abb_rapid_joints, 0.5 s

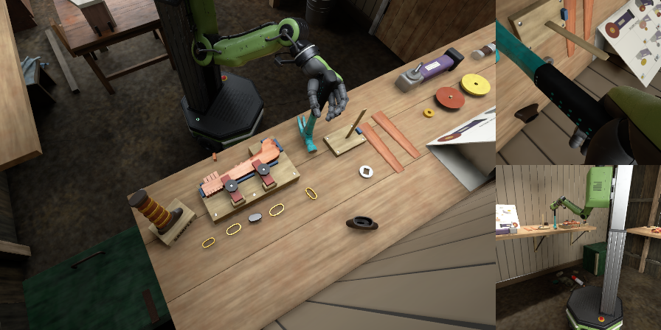R joints 25 35 100 -68 -64, 614 -486 1058, 34 -91 -24, 84 41 -35, 20, tips 15 29 125, 21 64 126, 4 64 125, -12 64 121. Torso joints 718. Base. Camera 605 -943 1623, -18 39 -90, 92 40 -1
MoveAbsJ [25.3,34.6,99.7,-67.8,-64.5], vmax, fine, tool0;
g_MoveTo 20.3;
Set_thumb [14.8,28.9,124.6];
Set_index [21.1,64.3,125.9];
Set_middle [3.8,64.0,124.8];
Set_ring [-12.4,64.3,121.4];
Set_torso [717.9];
Set_base [0.0,0.0,0.0];

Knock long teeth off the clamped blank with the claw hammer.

MoveAbsJ [24.5,35.1,100.6,-67.3,-63.4], vmax, fine, tool0;
g_MoveTo 20.1;
Set_thumb [14.9,28.8,124.5];
Set_index [21.0,64.2,125.9];
Set_middle [3.8,64.2,124.9];
Set_ring [-12.3,64.4,121.3];
